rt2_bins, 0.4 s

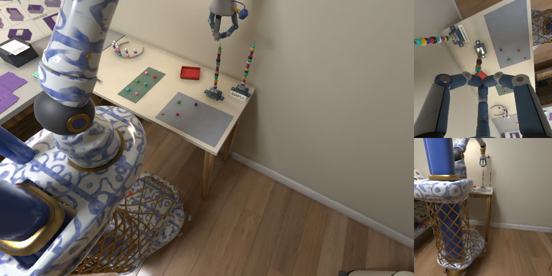R 583 -135 1078, 0 0 -100, -62 79 0, 2, tips 0 -10 132, 8 4 132, -7 4 132. Base. Camera -58 -402 1479, 50 21 -84, 47 -88 6

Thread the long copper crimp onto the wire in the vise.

0 135 127 130 128 128 128 254 128 128 128 128 128 128 127 128 129 128 128 128
